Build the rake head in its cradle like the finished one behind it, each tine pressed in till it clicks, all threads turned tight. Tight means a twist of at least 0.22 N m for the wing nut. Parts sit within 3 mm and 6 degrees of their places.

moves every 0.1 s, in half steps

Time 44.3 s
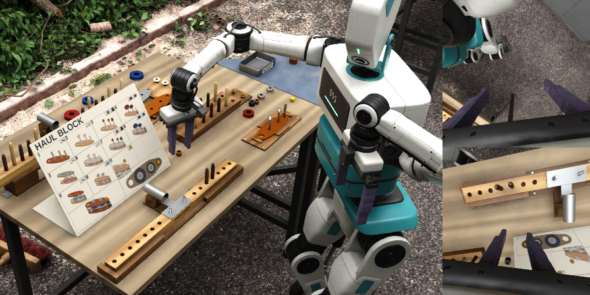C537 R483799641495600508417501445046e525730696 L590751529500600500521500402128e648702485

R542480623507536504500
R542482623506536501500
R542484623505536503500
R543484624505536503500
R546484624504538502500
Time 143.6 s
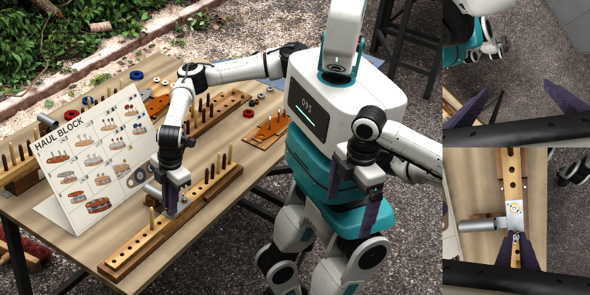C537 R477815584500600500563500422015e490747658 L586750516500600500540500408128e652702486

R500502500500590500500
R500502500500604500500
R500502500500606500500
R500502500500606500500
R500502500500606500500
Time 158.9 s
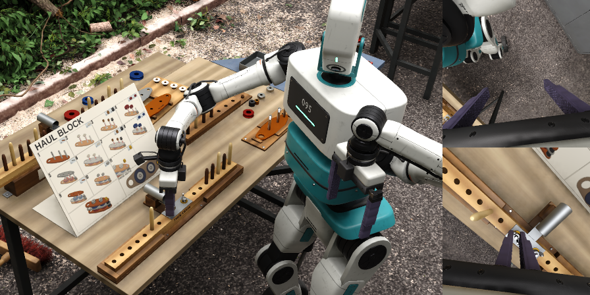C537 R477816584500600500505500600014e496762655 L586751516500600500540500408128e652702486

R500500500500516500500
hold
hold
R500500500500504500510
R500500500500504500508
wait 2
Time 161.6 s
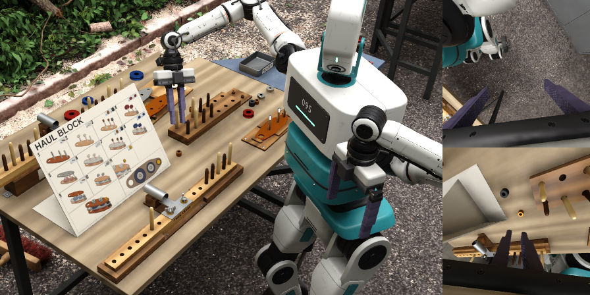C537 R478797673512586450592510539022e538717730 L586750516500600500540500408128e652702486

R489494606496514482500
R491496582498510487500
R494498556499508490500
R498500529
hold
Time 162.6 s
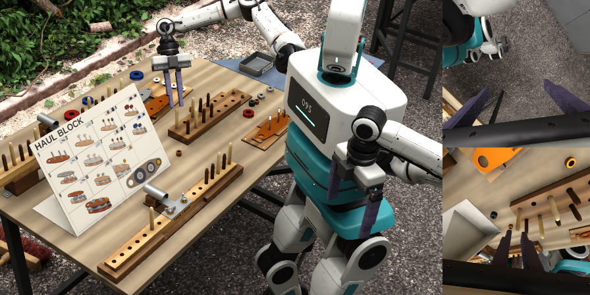C537 R476799693516583447596501530022e536719730 L586750516500600500540500408128e652702486

R503552499
R501542498
R500524500
hold
R500500500
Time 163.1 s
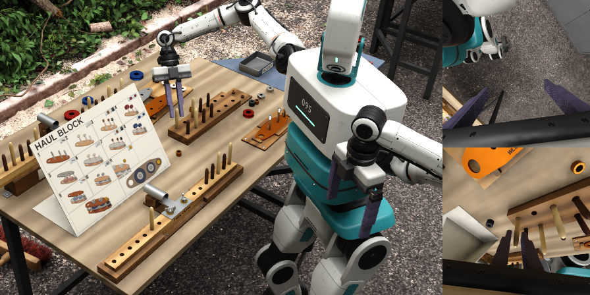C537 R477808693516583447595500530022e535722729 L586750516500600500540500408128e652702486

hold
R500500500500500500478
hold
hold
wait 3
R500496500
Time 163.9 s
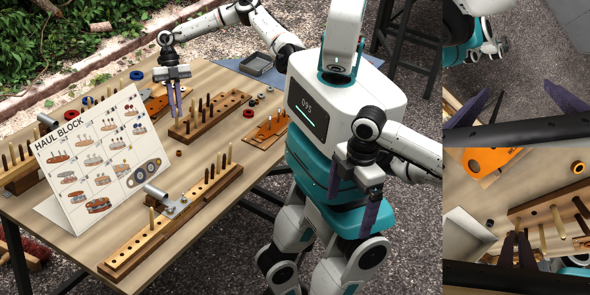C537 R477808693516583447595500530010e535722729 L586750516500600500540500408128e652702486

R500470500
R501444494
R505440471500502500500
R507450442500504500500
R505458412500506500500
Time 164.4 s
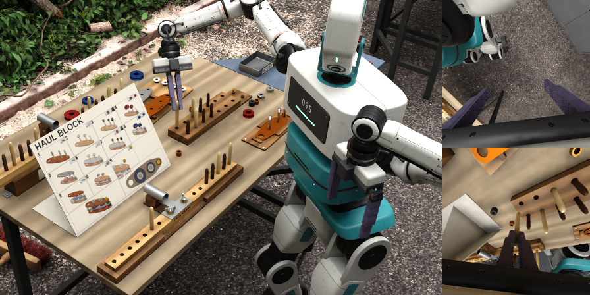C537 R477796686515583447596501528010e538716730 L586750516500600500540500408128e652702486

R504462388500508500500
R500468379500510500500
R497476377500510500500
R493480375500510500500
R489484375500510500500
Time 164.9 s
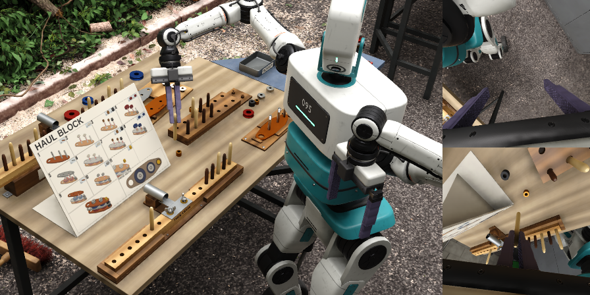C537 R477788653510584447598501520010e533723729 L586750516500600499540499408128e652701486

R483488377499510502500e436608463
R477490376499510502500e427602442
R475492376500512500500
R472496377500512500500
R467498377500510500500
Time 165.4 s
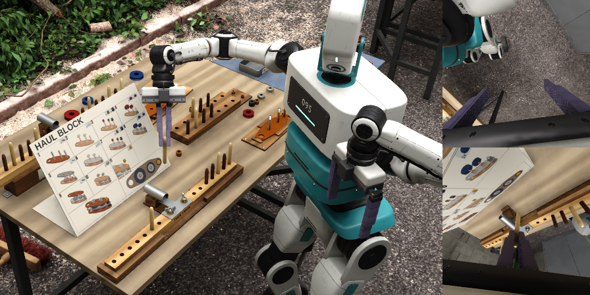C537 R470785619505584447599501510010e512749711 L586750516500600499540499408128e652701486

R465502378497510501500
R462506379497510501500
R459508379497510501500
R458512381499510502500
R457516383499510502500
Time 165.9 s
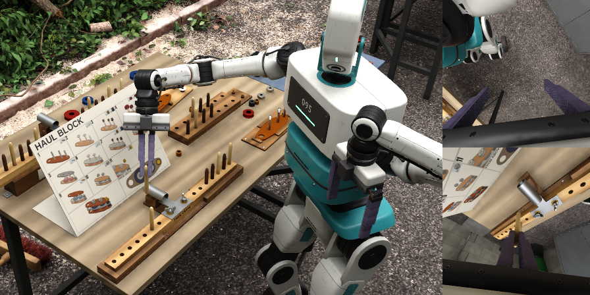C537 R459786585500584446600501502010e497756681 L586750516500600499540499408128e652701486

R457518383497508501500
R457520383497508501500
R457524383497508501500
R459528384497506501500
R466530392497506501500
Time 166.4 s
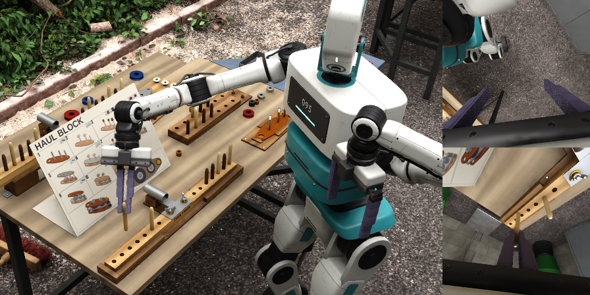C537 R447792553498584445600500496010e493753648 L586750516500600499540499408128e652701486

R472528405497506501500
R479526427
R484522450499504502500
R490514476
hold
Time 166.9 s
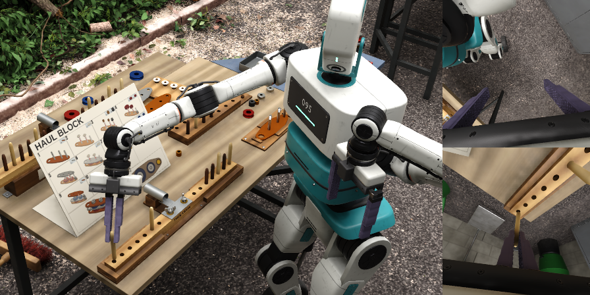C537 R443797535496583445600500493010e497746626 L586751516500600499540500408128e652701486

R499502502
hold
hold
R501506498
R499510497
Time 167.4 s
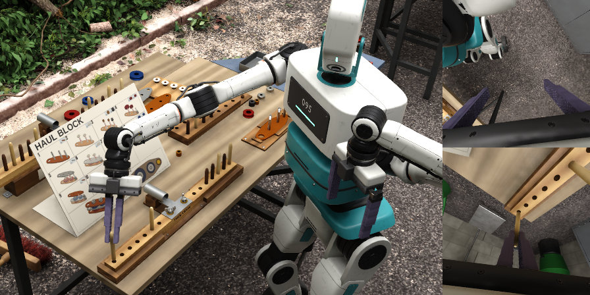C537 R442798535495583445600500492010e498746626 L586750516500600500540500408128e652702486

R499518497
R500522500
R500528500
R500532500
R500530500
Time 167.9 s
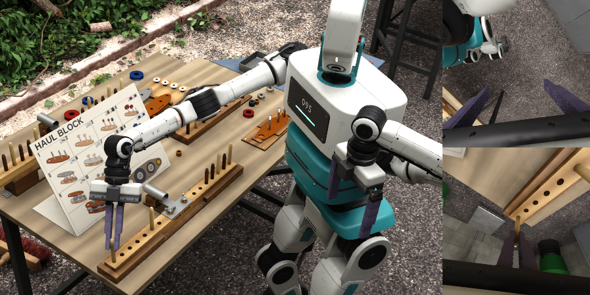C537 R442804534496583444600500492010e499748625 L586750516500600500540500408128e652702486

R500532500
R500534500
hold
R499528502
R499520502
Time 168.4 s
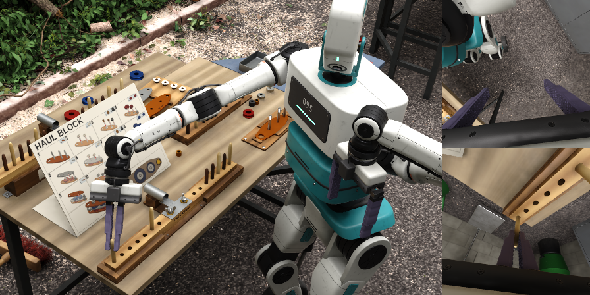C537 R442804534496582443600500493010e499748625 L587750517500600499540500408128e652702486

hold
hold
hold
R498502499500500500500
hold
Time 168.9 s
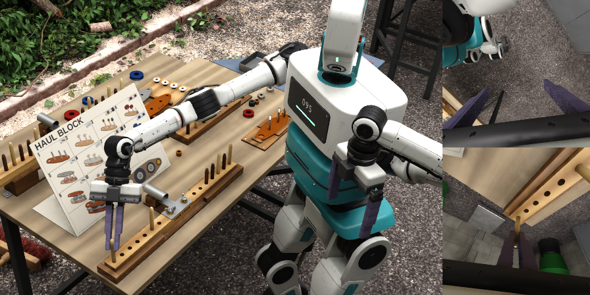C537 R442804534496582443600500493010e499749626 L586751516500600500540500408128e652702486

hold
hold
R500500500500500500500
hold
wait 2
R500500500500500500512
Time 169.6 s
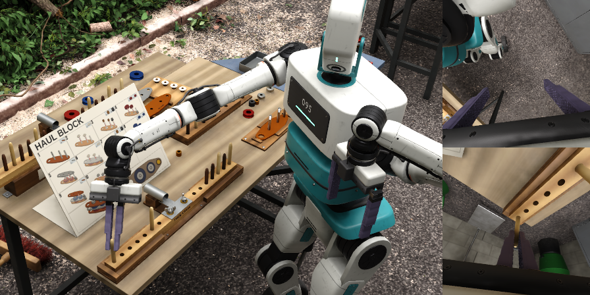C537 R442804534496582443600500493010e498749626 L586750516500600500540500408128e652702486

hold
hold
hold
R500496500503500499500
R500476500
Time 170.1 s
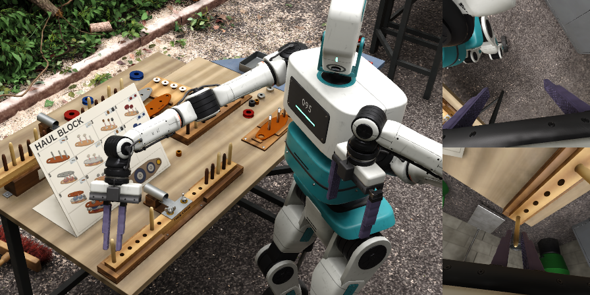C537 R442804534496582443600500493022e498748625 L586750516500600500540500408128e652702486

R500456500
R501448503502502501500
R501456510
R506476535
R512496566501498498500
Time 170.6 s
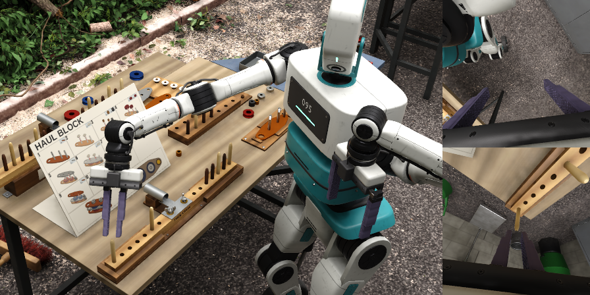C537 R443793538495583445600501492022e495746632 L586751516500600500540500408128e652702486

R519506595504498497500
R525506612
R531506622504498497500
R533504623504498497500
R534500621504498497500
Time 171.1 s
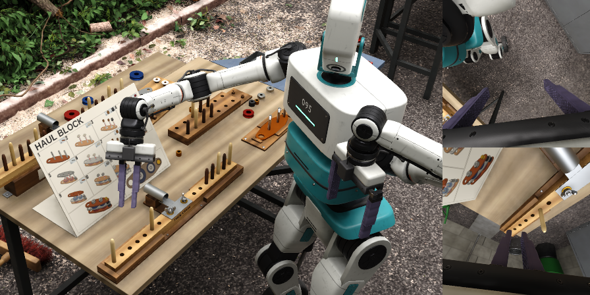C537 R450794568496585447600500492022e494756664 L586750516500600500540500408128e652702486

R537500623506498497500
R538498621
R539498620504498497500
R541498621504498497500
R541496621506498497500
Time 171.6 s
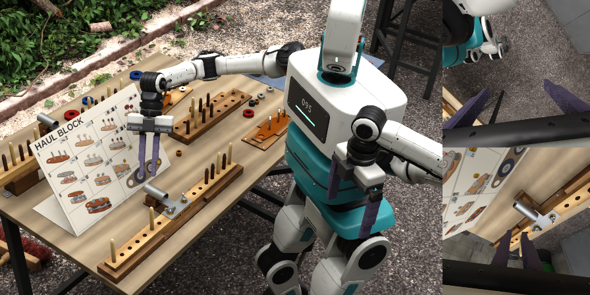C537 R461794602497587450600500493022e503755696 L586750516500600500540500408128e652702486

R542496619
R542496619504498497500
R544496620504498497500
R544496618505498498500
R544496618
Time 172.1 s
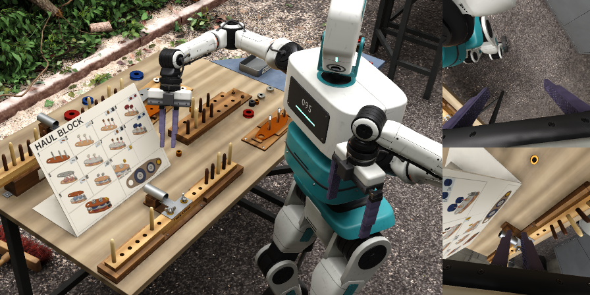C537 R474793635498589454600499494022e523738723 L586750516500600500540500408128e652702486

R543498617503498499500
R543500617503498499500
R544500618504500500500e589386513
R544502620e586422506
R542504619503500499500
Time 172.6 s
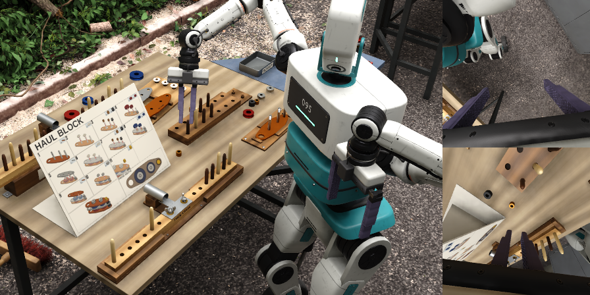C537 R486793667498590457600500494022e549705731 L586750516500600500540500408128e652702486

R542508619
R538510617504498500500
R536512609
R530512594
R524512573503500499500
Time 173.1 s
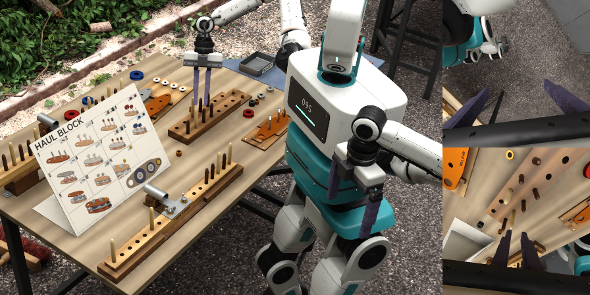C537 R497795697498591458600500494022e565698730 L586750516500600500540500408128e652702486

R516510550e515504502
R509506525e508506502
hold
hold
hold
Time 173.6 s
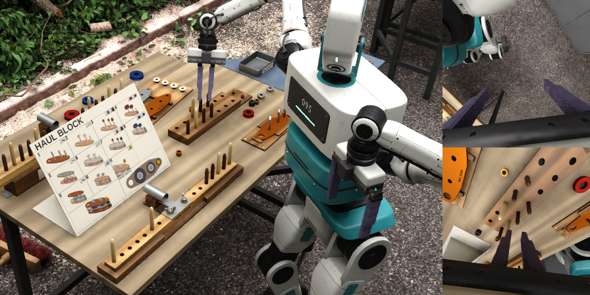C537 R500797704498591459600500494022e567699730 L586750516500600500540500408128e652702486

hold
R498522499
R498548499
R500560500
R499560502
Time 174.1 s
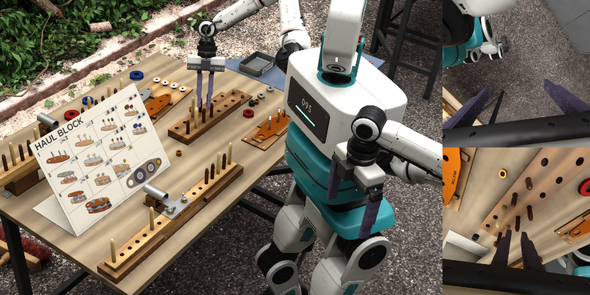C537 R499805704498591459600500494022e563702732 L586750516500600500540500408128e652702486

R500550500
R500540500
R500522500
hold
R500500500
